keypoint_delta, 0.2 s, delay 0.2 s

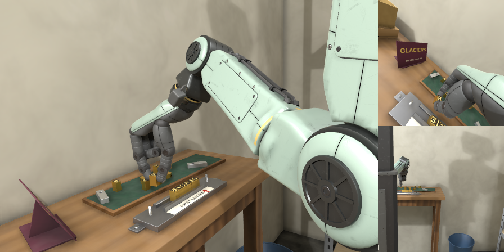R -86 211 588, -4 100 2, -86 -4 50, 3, tips 19 39 149, 21 70 150, 8 52 77, -13 50 69. Base. Camera 285, -1 19 98, 100 6 0

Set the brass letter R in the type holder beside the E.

R529510484497499500509500501t501511497i502488497m500502498r500501498 B500500500
